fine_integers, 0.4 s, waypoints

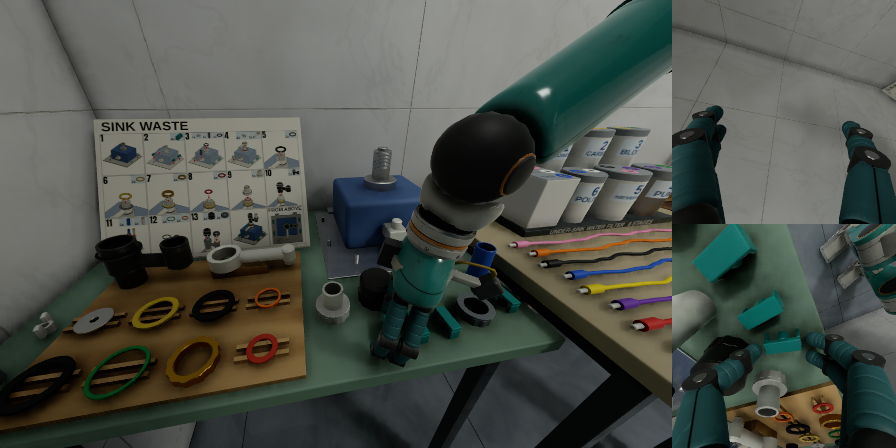R 337 -199 12, 15 15 -98, -75 66 -1, 48, tips 0 -33 145, 12 32 146, -12 32 146. L 357 34 901, 91 40 -10, 0 -22 -97, 126, tips 0 75 145, 12 -74 147, -12 -74 147. Base. Head -27 29. Camera 186 -42 283, 78 -40 -48, -46 -89 0
33684,-19850,1153,-12202,26736,1110,4847,0,-3331,14505,1152,3226,14615,-1151,3226,14615,35717,3396,90128,-15754,8141,-10168,12610,0,7514,14544,1152,-7409,14653,-1151,-7409,14653,0,0,0,-4742,4983

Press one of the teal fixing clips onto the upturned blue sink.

33685,-19850,953,-12186,26735,1098,4294,0,-2931,14505,1151,2826,14615,-1152,2826,14615,35695,3410,90141,-15752,8135,-10169,12610,0,7515,14544,1151,-7409,14653,-1152,-7409,14653,1,-1,0,-4737,4981
